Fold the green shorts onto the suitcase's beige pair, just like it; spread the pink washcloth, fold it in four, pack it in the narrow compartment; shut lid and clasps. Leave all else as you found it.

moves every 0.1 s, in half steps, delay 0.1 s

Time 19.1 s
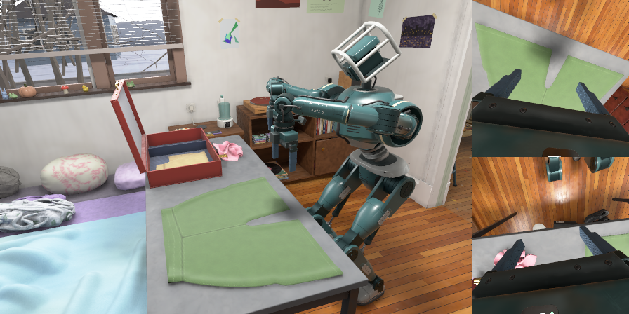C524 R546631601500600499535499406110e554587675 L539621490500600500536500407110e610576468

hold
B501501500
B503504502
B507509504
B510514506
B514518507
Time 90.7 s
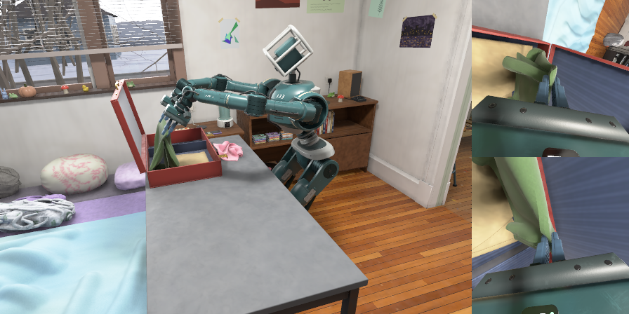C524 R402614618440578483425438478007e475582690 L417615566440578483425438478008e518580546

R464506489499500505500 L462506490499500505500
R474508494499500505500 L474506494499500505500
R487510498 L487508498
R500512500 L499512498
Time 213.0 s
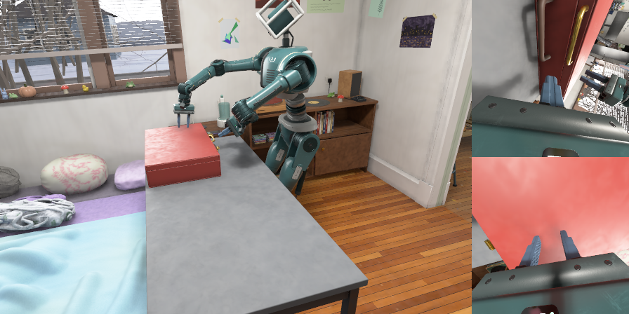C524 R419637664486599496405485472040e472565725 L471651656413550505450413502000e506595582

R498512501503500489500 L493524568500488500500e505528582
R500510500503500489500 L491520558500490500500
R500510500503500489500 L489520550500490500500
R500510500503500489500 L489518541500492500500
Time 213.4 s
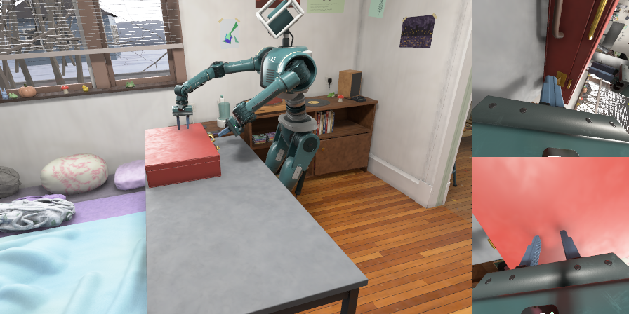C524 R419640665494600498404494472040e472567720 L469656670413550497450413498000e507602600

R500510500504500491500 L489516536500494500500
R499510498503500494500 L489514529500496500500
R500510500 L492514526500496500500
R500510500 L491512521500496500500
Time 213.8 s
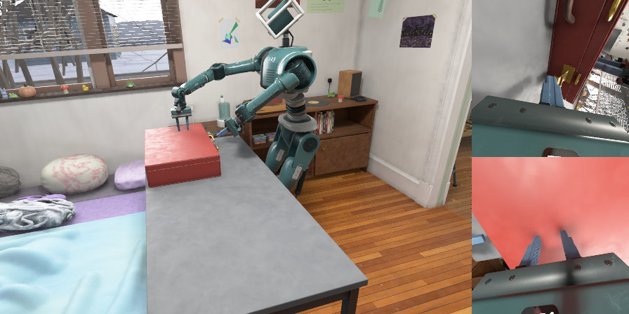C524 R419642664500600500404500472040e472569715 L467659677413550493451413496000e509606610

R500510500 L493510516502496499500
R500510500
hold
hold
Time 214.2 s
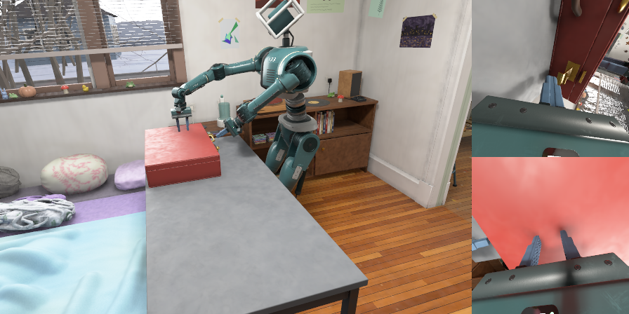C524 R419642664500600500404500472039e472569714 L466661680414550491450413494000e511607615

L486512503
R501512502 L474522508
L472516504
R501514502 L476506498
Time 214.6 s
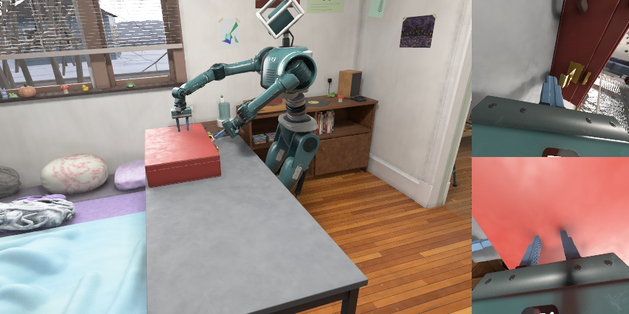C524 R419642664499600500404499472039e472569715 L462664681414550491451413494000e512607616

L484492496
L492482498e486486496
R500516500 L497478499
L495474499498500501500
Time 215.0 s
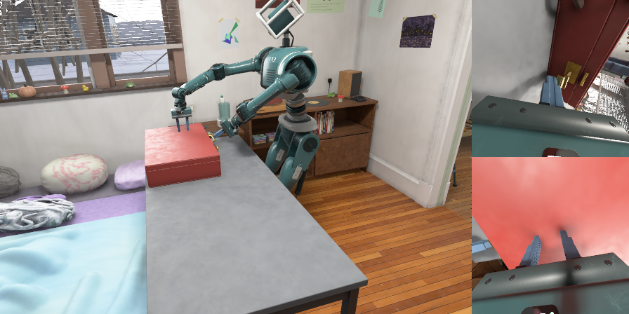C524 R419642664499600500404499472039e472570715 L460662680414550491450413494000e510606616

L489474497
L486476496
L488480495
L485480495
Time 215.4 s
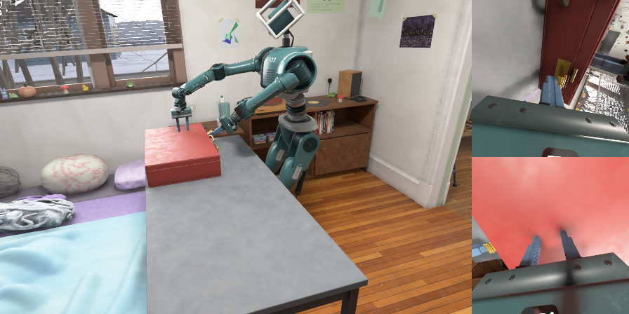C524 R419642664499600500404499472039e472570714 L459656680414550491451413495000e508603615

L481482495
L479484496
L479488496
L481490495
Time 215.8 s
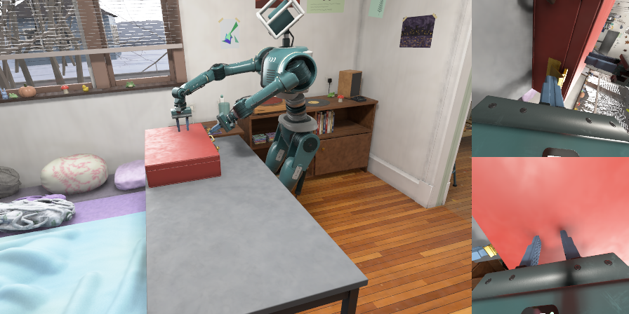C524 R419642664499600500404499472039e472570714 L455652679414550491451413495000e507601613

L481494495
L481494495
L484496496
L489498497
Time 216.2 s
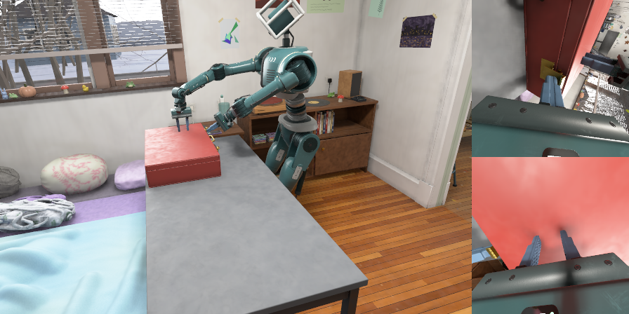C524 R419642664499600500404499472039e472570714 L452651678414550491450413495000e506600612

L486498496
L486498496
L484496496
L481496495
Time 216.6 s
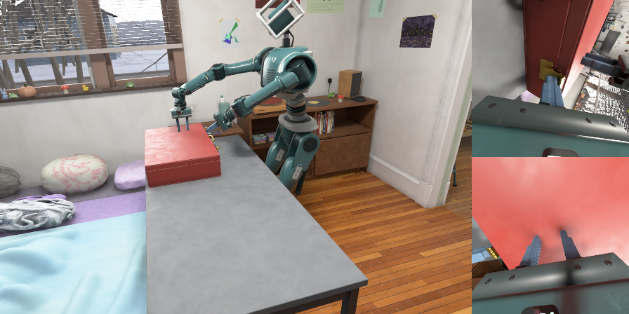C524 R419642664499600500404499472039e472570714 L451651678414550491450414495000e505599612

hold
L483496494
hold
hold
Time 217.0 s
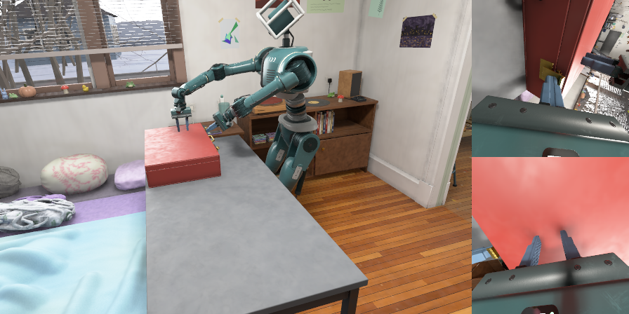C524 R419642664499600500404499472039e472570714 L451651678414551491449414495000e505599612

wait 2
R505518501
R506520503 L484496493
R508522502 L483494494
L482494492
L482492492
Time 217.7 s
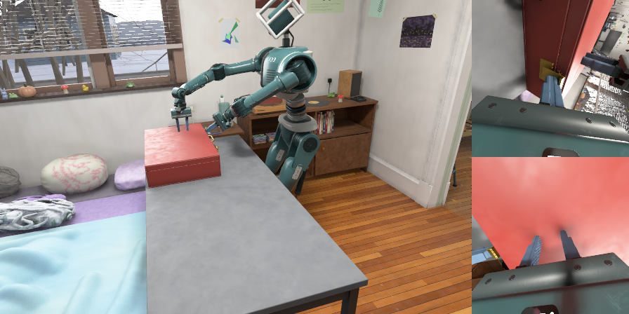C524 R419642664499600500404499472039e472570714 L450651678414551492449414495000e505599611

L479492491
hold
L482492492
hold
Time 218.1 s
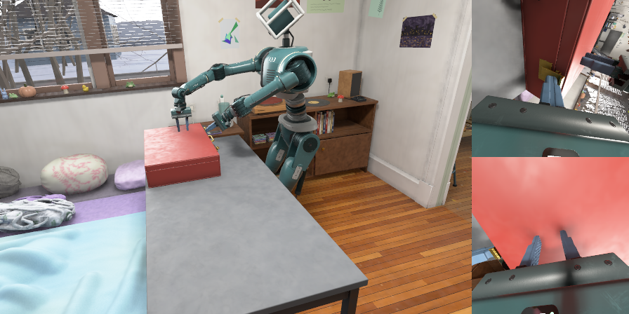C524 R419642664499600500404499472039e472570714 L450650677415551492449414495000e505599611

hold
hold
hold
R505520501 L489502493
R503518501 L496504493
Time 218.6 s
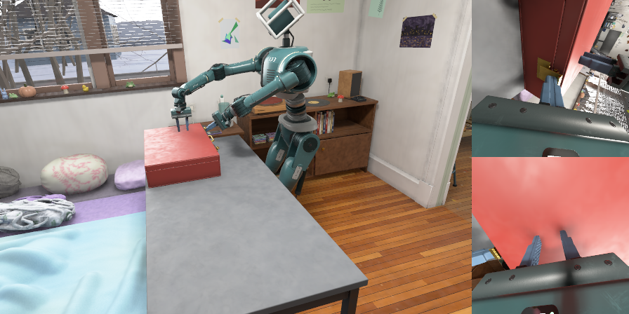C524 R419642664499600500404499472039e472570714 L449649678414551492450414495000e505599611

R503514501 L505504497
R501506502502500499504 L513504499500498500510e499498503
R501496502 L526500501500500500507
R498482501500500500503 L538492506500500500508
